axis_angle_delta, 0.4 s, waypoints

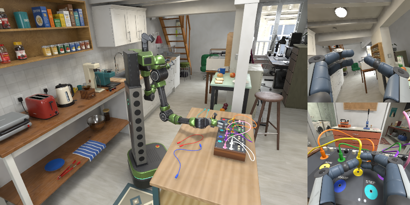R 502 -652 105, 82 -56 -11, -55 -82 14, 2, tips 0 -8 126, 12 11 131, -12 10 131. L 497 473 450, 69 52 51, 69 -69 -22, 21, tips 0 20 130, 12 -18 131, -12 -18 131. Base. Camera -446 -1693 877, 28 88 -39, 95 -32 -5

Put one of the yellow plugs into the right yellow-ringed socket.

right position: 0.1 0.1 -0.5; rotation: 0.10 -1.00 -0.01 1.9; gripper: 0.0; thumb: 0.0 1.3 -0.9; index: 0.0 -1.3 -0.8; middle: 0.0 -1.4 -0.9
left position: 0.0 0.0 0.0; rotation: 0.66 -0.75 0.02 0.1; gripper: 2.1; thumb: 0.0 0.0 0.0; index: 0.0 0.0 0.0; middle: 0.0 -0.1 0.0
base: 0.0 0.0 0.0
